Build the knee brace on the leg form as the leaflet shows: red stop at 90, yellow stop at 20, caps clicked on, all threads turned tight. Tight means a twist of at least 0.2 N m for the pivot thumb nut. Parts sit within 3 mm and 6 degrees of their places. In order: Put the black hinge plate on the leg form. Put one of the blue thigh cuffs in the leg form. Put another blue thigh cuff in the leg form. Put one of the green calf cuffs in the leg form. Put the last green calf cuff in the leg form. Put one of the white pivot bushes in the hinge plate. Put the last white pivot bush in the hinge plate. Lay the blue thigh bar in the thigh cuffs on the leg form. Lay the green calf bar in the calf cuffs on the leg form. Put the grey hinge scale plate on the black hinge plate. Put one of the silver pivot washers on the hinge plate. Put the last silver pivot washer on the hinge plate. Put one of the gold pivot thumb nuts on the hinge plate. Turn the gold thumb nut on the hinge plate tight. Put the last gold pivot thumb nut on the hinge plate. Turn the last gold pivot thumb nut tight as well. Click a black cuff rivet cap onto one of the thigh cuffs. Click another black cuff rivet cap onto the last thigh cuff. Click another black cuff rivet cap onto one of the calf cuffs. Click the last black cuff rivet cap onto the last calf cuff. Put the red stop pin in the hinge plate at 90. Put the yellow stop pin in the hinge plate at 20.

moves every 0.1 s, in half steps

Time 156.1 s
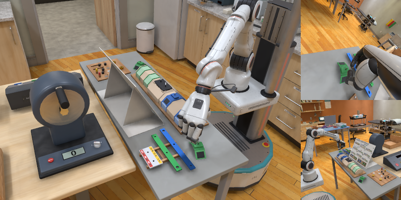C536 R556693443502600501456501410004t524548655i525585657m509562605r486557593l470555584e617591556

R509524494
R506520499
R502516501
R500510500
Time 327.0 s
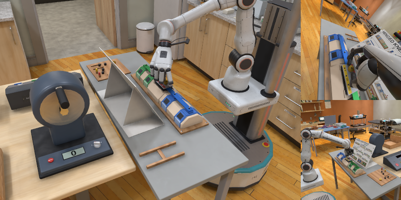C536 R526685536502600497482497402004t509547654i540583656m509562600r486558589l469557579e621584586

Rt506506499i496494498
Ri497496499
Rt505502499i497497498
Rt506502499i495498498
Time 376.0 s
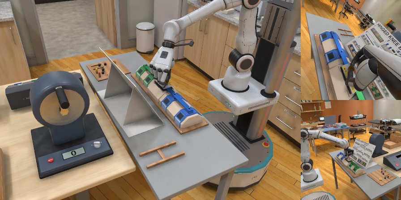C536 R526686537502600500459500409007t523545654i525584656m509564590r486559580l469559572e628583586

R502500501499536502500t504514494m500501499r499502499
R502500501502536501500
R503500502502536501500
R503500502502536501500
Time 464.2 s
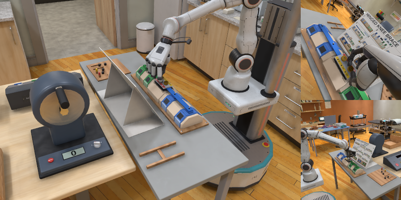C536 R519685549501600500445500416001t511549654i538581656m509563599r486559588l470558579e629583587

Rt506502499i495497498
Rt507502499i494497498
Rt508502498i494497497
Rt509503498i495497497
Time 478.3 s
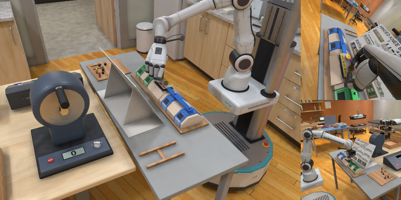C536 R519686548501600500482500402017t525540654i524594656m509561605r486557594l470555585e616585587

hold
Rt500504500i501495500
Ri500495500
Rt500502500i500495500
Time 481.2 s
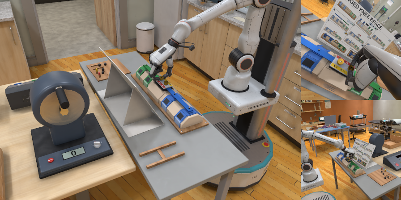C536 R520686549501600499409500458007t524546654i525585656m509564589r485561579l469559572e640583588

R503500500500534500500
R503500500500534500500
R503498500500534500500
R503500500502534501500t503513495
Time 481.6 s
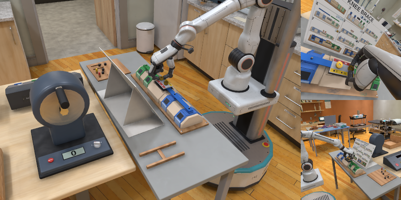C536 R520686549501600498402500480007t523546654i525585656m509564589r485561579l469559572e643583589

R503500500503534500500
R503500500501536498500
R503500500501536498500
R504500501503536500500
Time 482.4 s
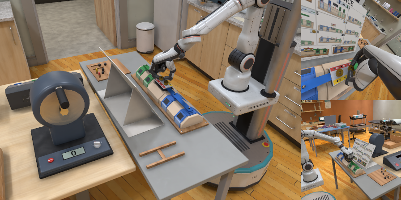C536 R521686550499600498407500537007t524546654i525585656m509564589r485561579l469559572e639583589

R502500501503518500500
hold
hold
Rt503512495i502488495
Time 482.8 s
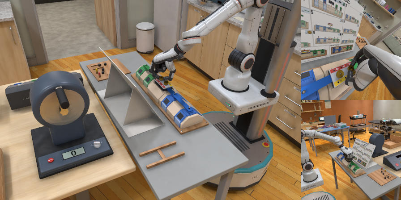C536 R521686550499600498409500542007t524546654i525585656m509564589r485561579l469559572e637583588

Rt501506498i501494498
Rt500499500i500499500
Ri500501500
Rt500498500i500501500
Rt500498500i500502500
Rt500496500i500503499
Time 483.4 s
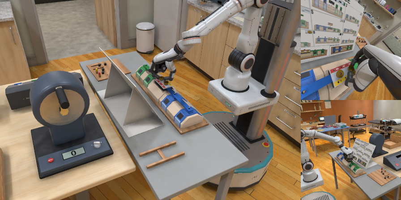C536 R521686550500600499409500541012t524543654i525588656m509564589r485561579l469559572e637583588

Rt500495500i499507499m500498507r500498506l501498505
Rt500498500i499507500m500499508r500498505l500498504
R500498500i499503501m499500508r501497509l500498508
Rm499500508r501500506l500499504
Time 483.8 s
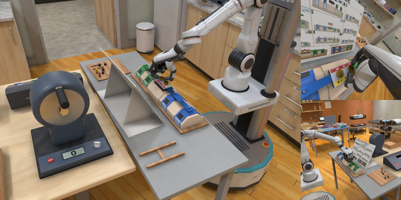C536 R521686550499600499409500542017t524540654i524594656m509563598r486558588l469556579e637583588

R500498500500490500500t500500501m500499507r500500505l501500502
R499498502500474500500m500499505r499500503l501500502
R500498503500466500500r499500503
R502498501500464500500r500499502l500500502
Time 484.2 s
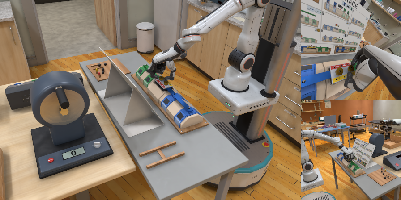C536 R521686550500600499403500523017t524539655i524594657m509561605r485558592l469556582e640583589

R500498500499464502500m500500501r500499502l500500502
R499498502499464502500i500499500
R499498502497464500500l501500502
R497498500497464500500l501499501
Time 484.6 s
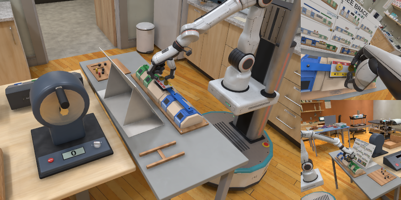C536 R521686549501600499400501499017t524539655i524593657m509561605r486557594l469556584e643583590

R496496502499464502500l501499501
R499498502500464500500
R499498502500464500500
R499498502499464502500
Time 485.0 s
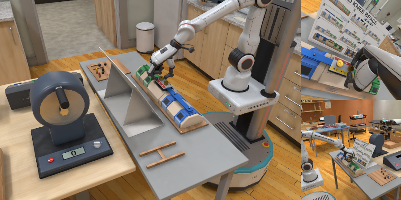C536 R520686550501600500404501471016t524539655i524593657m509561605r486557594l470555584e642583589

R499498502497464500500
R500498500498464499500
R498500499498464499500
R498500499498464499500
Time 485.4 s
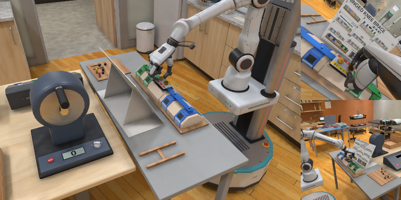C536 R520686549501600500416501446016t524539655i524593657m509561605r486557594l470555584e639583588

R498500499498464499500
R500498500498464499500
R501498498498464499500
R498500499500464500500
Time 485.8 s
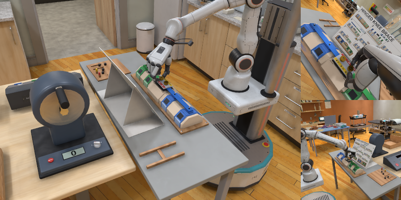C536 R520685549501600500437500422016t524539655i524593657m509561605r486557594l470555584e632583587

R500500500500464500500
R501500498498464499500
R501500498498464499500
R500500500500464497500
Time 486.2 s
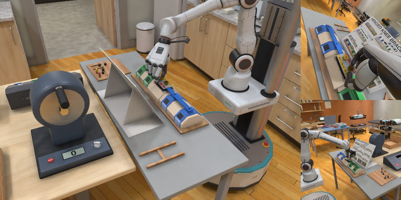C536 R520686548500600500461500408016t524539655i524593657m509561605r486557594l470555584e625583587

R500500500500464497500
R501500498501464498500
R503500500501476498500
hold
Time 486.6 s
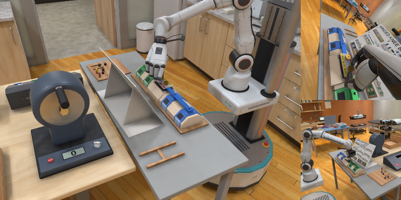C536 R520686548500600500481501402016t524539655i524593657m509561605r486557594l470555584e617585587

hold
Rt500501500i500499500
Rt501505500i501495500
hold
Ri500495500
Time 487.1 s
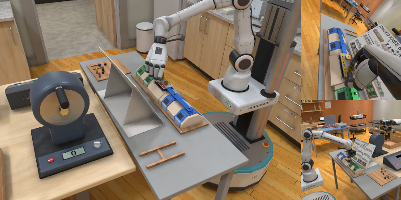C536 R520686548501600500481501402011t524543655i525590657m509561605r486557594l470555584e617585587

Rt500498500i500495500
Ri501495500
R500498500500498500500t500500499i500498499
Rt501506497i501494496m500501497r500500497l500500498
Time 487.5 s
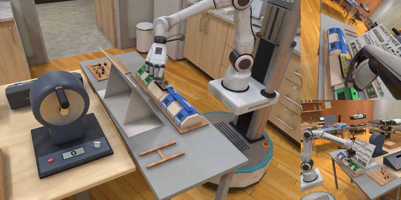C536 R519685548501600500481501402011t524542655i525586657m509561605r486557594l470555584e616585587

R502500501t501511496i502490495m500500495r500500496l501500496
Rt501513495i502488494r500500496l501501496
Rm500500495r500500496l501501496
Rt501513495i502487494m500500496r500500496l501501496
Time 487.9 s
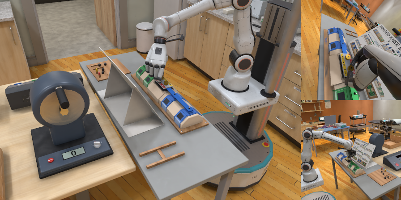C536 R519686548501600500482501402007t524545654i525585656m509562599r486557589l470556580e616585587

Rm500500496r500501496
Rm500500496r500501496l500501497
Rm500500496r500501496l500501497
R502498501m500500496r500501496l500501497
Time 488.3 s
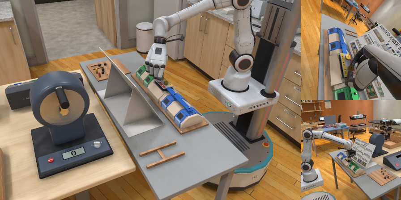C536 R519686548501600500482501402007t524545654i525585656m509562594r486557584l470557576e616585587

R502498501500512500500m500501496r500501497l500501497
R500500503500526500500
R502500504499534502500t502514495i502486494m500502498r499502498l500501499
R502500504499538502500t503514495
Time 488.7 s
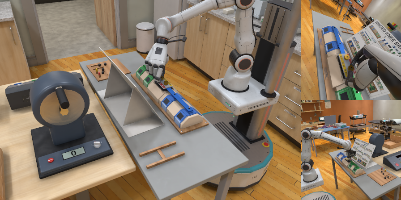C536 R519686548502600500466500406007t523545654i525585656m509563590r486559580l469559572e621584587

R502500504500536500500r499502499
R502500501500536500500r500502499
R502500501500536503500
R503500502500536503500
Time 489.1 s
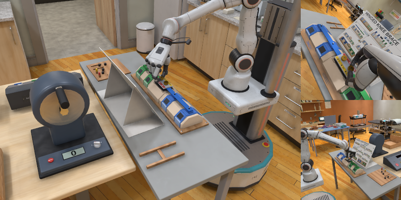C536 R519686549502600499444500417008t523545654i525584656m509564589r486561579l469559572e629583587

R503500502502536501500
R502500504502538501500
R503500502500536500500
R503500502500536500500
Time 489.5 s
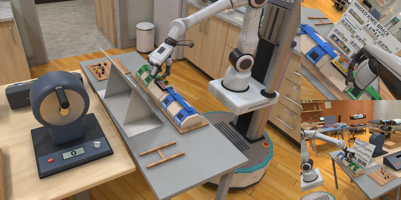C536 R520686549502600499421501439008t524545654i525584656m509564589r486561579l469559572e636583588

R503500502502536501500
R503500502502536501500
R502500501502534501500
R503500500502534501500
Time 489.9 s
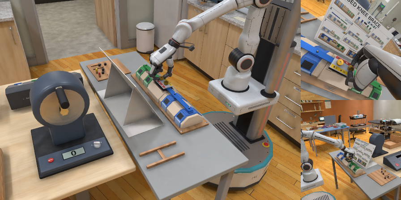C536 R520686549502600499408501460008t524545654i525584656m509564589r486561579l469559572e641583589

R504500501502534501500
R504500501500534500500
R503500500500534500500
R503500500500536500500
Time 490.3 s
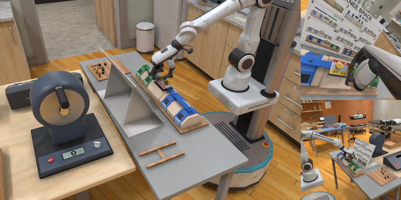C536 R520686550501600498401500488008t523545654i525584656m509564589r486561579l469559572e643583590

R504500501503536500500
R504500501503536500500
R503502500503536500500
R503502500501536498500
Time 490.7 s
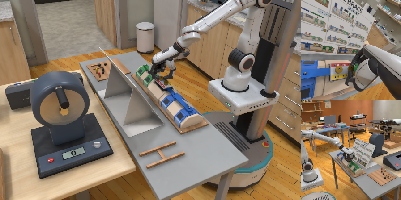C536 R520686550500600498401500513008t523545654i525585656m509564589r486561579l469559572e642583590

R504500501501536498500
R504500501503536500500
R503500500503530500500
hold
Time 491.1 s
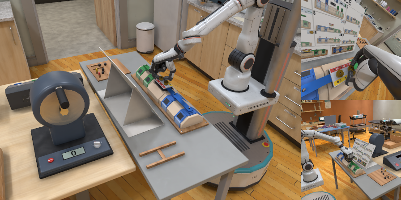C536 R521686550499600498409500541008t523545654i525585656m509564589r486561579l469559572e638583588

R502500501
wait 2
Rt502507497i501493497
Rt499500500i500499500
Rt500499500i500501500
Rt500499500i500501500
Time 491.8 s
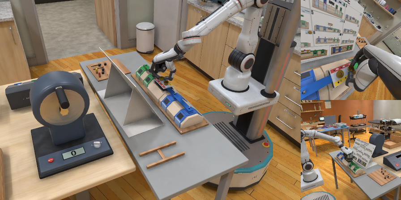C536 R521686550499600499409500541010t522544654i525587657m509564589r486561579l469559572e637583588

Rt501498500i500501500
Rt501497500i500502500
Rt501494500i499507499m500499506r500498505l501498504
Rt501497500i499508499m500499508l500498504
Ri499507500m500500508r500497509l501497508
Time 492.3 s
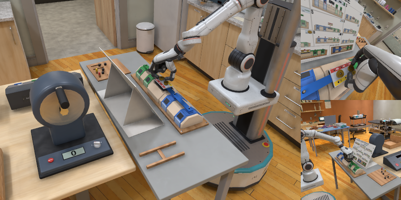C536 R521686550499600499409500542018t523539654i524593656m509563595r486559583l469558575e637583588

Ri500501500m500500508r500499506l500499505
R500498500500492500500m500499507r500500505l500500504
R499496502500478500500t500501501i500498501m500499506r500500503l501500502
R499496502500468500500r500500503l501500502
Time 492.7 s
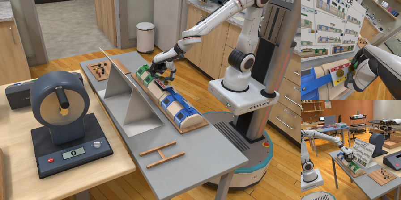C536 R521686550500600499406500534018t524539654i524594656m509562604r486558591l469556582e639583588

R500498500500462500500i500499500l501500502
R499498502499462502500r500499502l500500502
R499498502499464502500
R499498502499464502500l501499501
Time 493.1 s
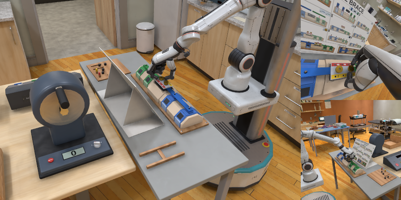C536 R520686550500600499400500507016t524540655i524593656m509562605r486557593l469556584e642583590

R499498502499464502500
R499496502500464500500
R499496502500464500500
R497498500497464500500
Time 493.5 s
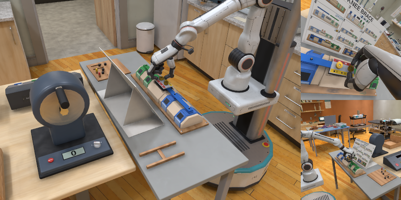C536 R520686550501600500402501479016t524540655i524593656m509562605r486557594l470555584e643583589

R499500502497464500500
R499498502500464500500
R497498500500464500500
R498500499498464499500
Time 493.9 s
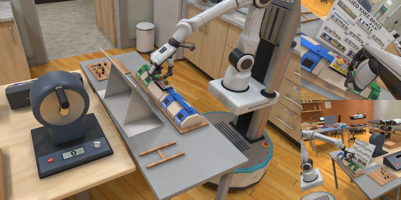C536 R520686550501600501412501453016t524540655i524593656m509562605r486557594l470555584e640583588

R500500500498464499500
R500498500498464499500
R500498500498464499500
R500500497498464499500
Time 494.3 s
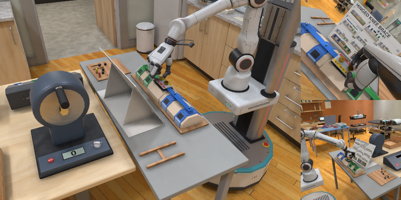C536 R520685549501600501426501433016t524540655i524593656m509562605r486557594l470555584e635583587

R498500499498464499500
R500500500498464499500
R500500500498464499500
R501500498498464499500
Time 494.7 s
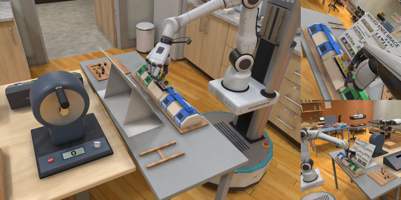C536 R519685549500600500450500413016t524540655i524593656m509562605r486557594l470555584e627583587

R501500498500464497500
R500500500501464498500
R500500500501464498500
R501500498500472497500
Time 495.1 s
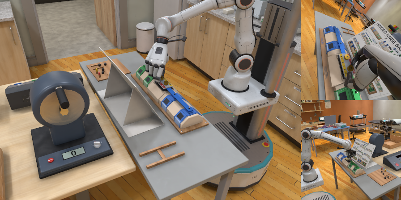C536 R519686548500600501476501403016t524540655i524593656m509562605r486557594l470555584e619585587

hold
hold
R502498501500500500500
Rt501505499i501495500
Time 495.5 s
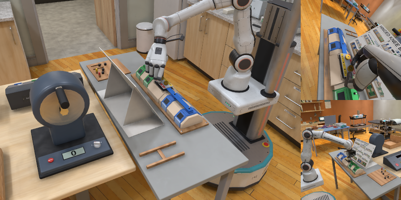C536 R519686548501600500482500402016t524540655i524593656m509562605r486557594l470555584e616585587

hold
Rt500504500i500495500
Rt500497500i500495500
Ri500495500
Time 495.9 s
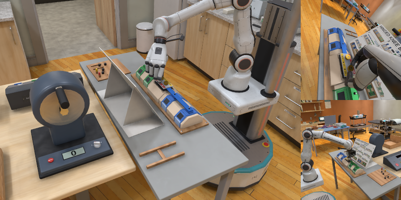C536 R519686548501600500482500402011t524542655i525587657m509562605r486557594l470555584e616585587

Rt500499500i500499500
Rt501506498i501496497m500500498r500500498l500501499
Rt501511496i502491495m500499495r500500496l500500496
Rt501512495i502489494r500500496l501500496
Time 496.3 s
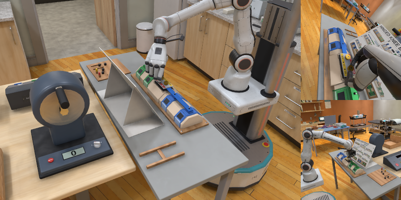C536 R519686548501600500482501402008t525544654i525585656m509561602r486557591l470556582e616585587

Rt500508497i501492496m500500495r500500496l501501496
Rt501510497i502490496m500500495r500500496l501501496
Rm500500496r500501496
Rm500500496r500501496l500501497
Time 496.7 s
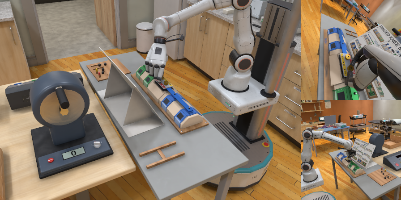C536 R519686548501600500482500402007t524545654i526585656m509561596r486557586l470557578e616585587

Rt501511496i501489495m500500496r500501496l500501497
Rm500500496r499501496l500501497
R502500501500508500500t501512496i502489495m500501497r499501497l500501497
R503500502500524500500m500501497r499502498
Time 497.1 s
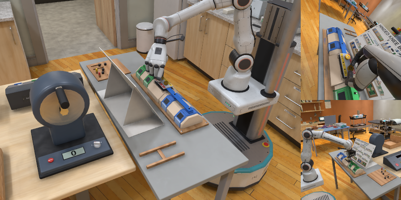C536 R519686548502600500477501403007t524545654i525585656m509562591r486558581l469558573e617585587

R503500502500534500500t502513495i502488494m500502498r500502498l500501499
R503500502499536502500t503514495i503486494l500501499
R500500503499536502500r500502499
R500500503499538502500
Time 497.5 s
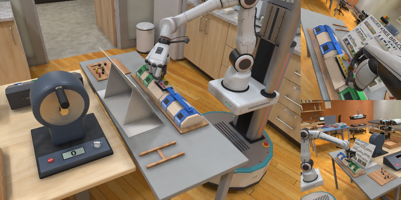C536 R519686549502600499455500411008t523545654i526585656m509564589r486560580l469560572e624583587

R502500504502538501500
R503500502502538501500
R503500502500536503500
R503500502500536503500
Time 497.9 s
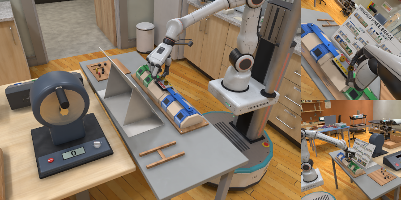C536 R520686549501600499429500429007t522545654i527584656m509564589r486561580l469560572e633583587

R502500504500536500500
R503500502500538500500
R503500502502538501500t505514494i501487494
R503500502502536501500
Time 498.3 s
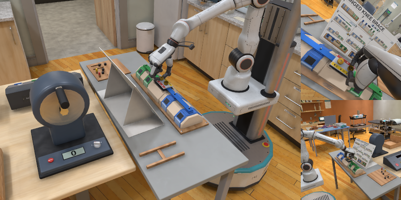C536 R520686549502600499412501452007t522546654i526584656m509564589r486561580l469560572e639583588

R503500502500536503500
R503500502500536503500
R504500501500534500500
R503500500500534500500
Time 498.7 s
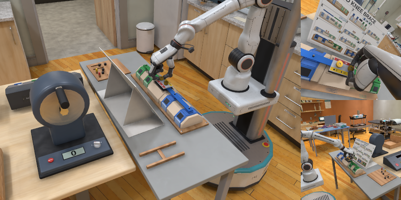C536 R520686549501600498403500477007t522546654i525584656m509564589r486561580l469560572e643583589

R503500500500536500500
R504500501503536500500t506514494i502488494
R504500501503538500500
R503500502501538498500
